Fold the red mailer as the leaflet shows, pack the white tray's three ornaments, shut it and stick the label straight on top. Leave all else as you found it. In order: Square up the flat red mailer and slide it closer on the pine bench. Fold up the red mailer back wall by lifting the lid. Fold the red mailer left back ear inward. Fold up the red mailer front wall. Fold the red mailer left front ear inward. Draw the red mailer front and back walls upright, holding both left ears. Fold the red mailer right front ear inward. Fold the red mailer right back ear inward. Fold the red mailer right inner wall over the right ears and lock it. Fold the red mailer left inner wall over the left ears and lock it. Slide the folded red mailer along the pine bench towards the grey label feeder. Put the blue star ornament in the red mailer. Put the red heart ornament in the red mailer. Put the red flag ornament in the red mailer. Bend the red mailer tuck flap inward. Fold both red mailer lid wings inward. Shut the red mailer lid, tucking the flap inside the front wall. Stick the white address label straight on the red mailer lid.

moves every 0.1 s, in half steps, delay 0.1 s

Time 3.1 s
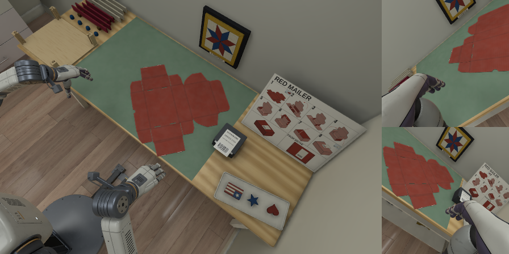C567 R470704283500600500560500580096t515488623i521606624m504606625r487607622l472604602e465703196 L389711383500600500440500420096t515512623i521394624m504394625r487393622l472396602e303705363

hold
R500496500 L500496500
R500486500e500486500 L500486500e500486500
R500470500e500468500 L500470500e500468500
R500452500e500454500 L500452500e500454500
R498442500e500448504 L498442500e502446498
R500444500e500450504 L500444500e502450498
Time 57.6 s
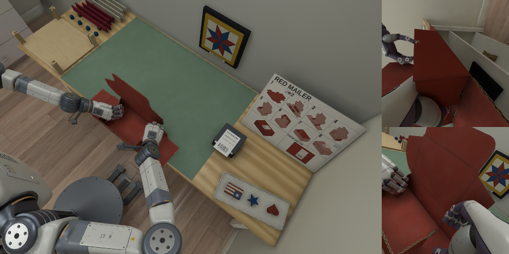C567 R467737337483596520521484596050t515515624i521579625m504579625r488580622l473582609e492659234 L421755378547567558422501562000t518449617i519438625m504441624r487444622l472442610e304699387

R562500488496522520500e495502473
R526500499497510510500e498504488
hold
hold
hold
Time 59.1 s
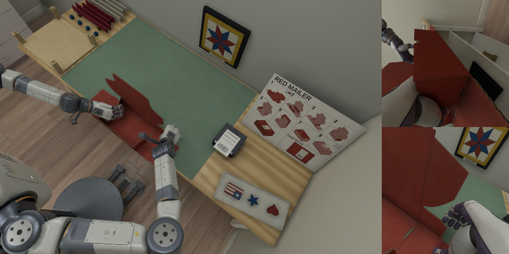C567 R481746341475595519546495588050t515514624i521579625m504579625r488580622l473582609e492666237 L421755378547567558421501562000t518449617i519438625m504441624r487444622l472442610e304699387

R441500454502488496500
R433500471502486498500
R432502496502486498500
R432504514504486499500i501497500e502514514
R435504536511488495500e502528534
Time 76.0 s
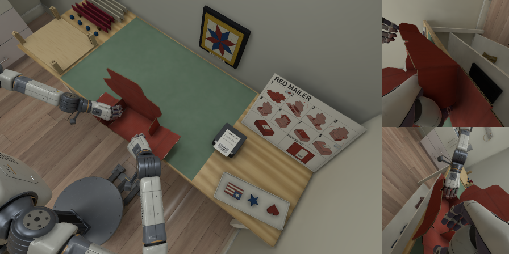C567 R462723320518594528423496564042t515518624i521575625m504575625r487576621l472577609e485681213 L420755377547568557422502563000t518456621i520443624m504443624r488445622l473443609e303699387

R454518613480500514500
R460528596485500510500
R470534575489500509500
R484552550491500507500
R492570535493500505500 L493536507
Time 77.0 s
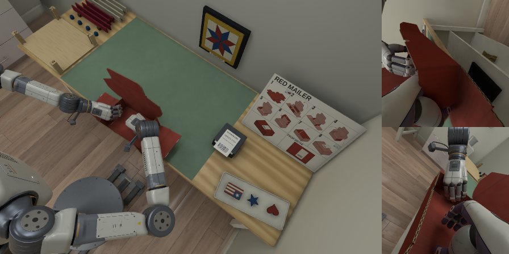C567 R450746347505599509424498565042t515518624i521575625m504575625r487576621l472578609e483703250 L420755377545568558420501561000t518456621i520443624m504443624r488445622l473443609e303700387

R502552502 L508516499
R500550502
R502542502 L501518504
R500532502 L504520502
Rt501502501 L510520497
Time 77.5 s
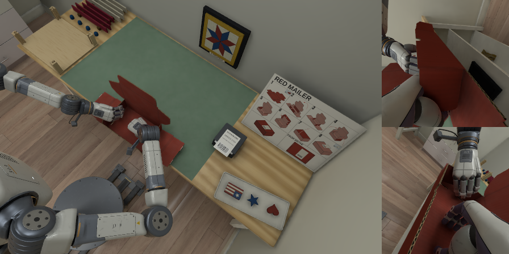C567 R450755347506599510424498565043t514517624i521575625m504575625r487576621l472578609e481707249 L421754376543568559419499559000t517456621i521443624m504443624r488443622l473443609e306701387

L517520494
Rt501505500i500500501 L519520494
Rt501509499i500498500m500498500 L514524498
Rt501510499i500497500 L506526503
L501530506
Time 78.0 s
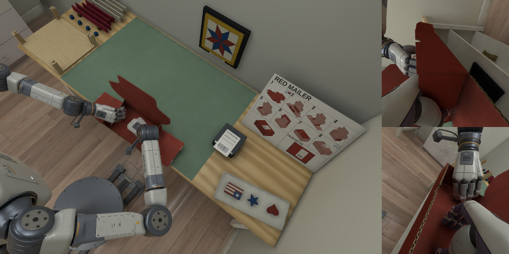C567 R450755347506599510424499565043t514516624i521574625m504575625r487576621l472578609e481707250 L425755374544568559420500559000t518454620i521442625m504444624r488446621l473443609e309702386

L499536506
Rt502508500i500498500
Rt502507500
Rt502506500m500501500
Rt502505500i500499500
Rt502504500
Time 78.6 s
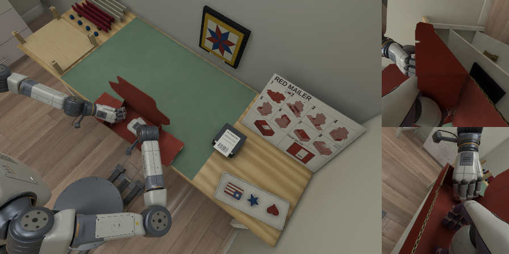C567 R450755347507599510425498566043t514516624i520574625m504574625r487576621l472578609e481707250 L425755374544568559420501559000t518454620i520442625m504444624r488446621l473443609e310703386

R504520502m500501500 L499532508
R504502502t502502500i501501500m500502500r500501500l500501500 L499526508
R502492496493504505500t502504500i501499500m500499500r500499500l500499500 L499524508
R500488488487512510500t502508499i500497500m500498500e509484493
R495488477480518516500t501511498i500494499m500496499
R494496467476520517500t500499500i500501500m500501500
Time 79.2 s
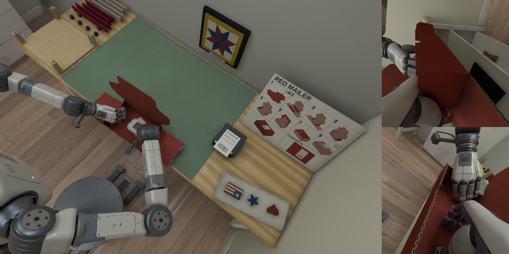C567 R449754346504600506426499568039t515520624i521574625m504574625r487576621l472577609e481706249 L425755374544568559420501560000t518454620i520442625m504444624r488447621l473443609e309703386

R491502463474514517500m500501500
R490508465478508515500m500502501
R488510470485504510500
R487508476491504505500
R486504484496506501500
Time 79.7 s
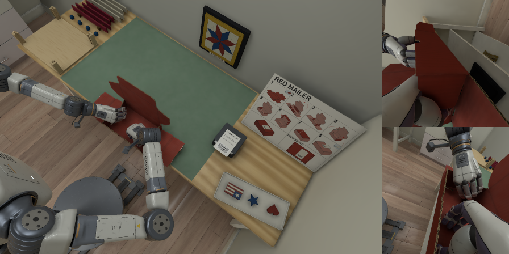C567 R446754337492599488434503575040t515520624i521574625m504574625r487575621l472577609e482705246 L425755374544568559420501560000t518454620i521442625m504444624r488447621l473443609e309703386

R483504490500510502500
R485504494500512502500 L497524508
Rt505500501
R498496504500504498500t507500501 L497526510
R506482513507500495500t508500501 L497530510
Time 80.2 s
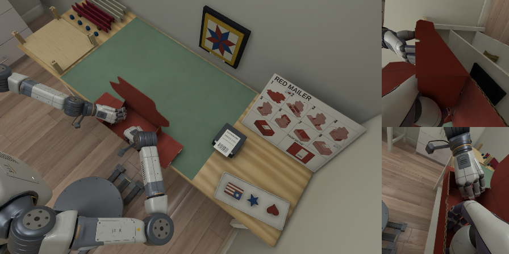C567 R443754334490599488439503579041t510519624i521575625m504575625r487575621l472577609e482705243 L425755374544568559420501560000t518454620i521442625m504444624r488446621l473443609e309703386

R512454518511500489500t508501501
R514422516518500486500t506501501
R515410508518504488500t501495500i500505500m500505500r500505500l500505500
R516424498515508494500t498495500
R522448489509518505500t497495500
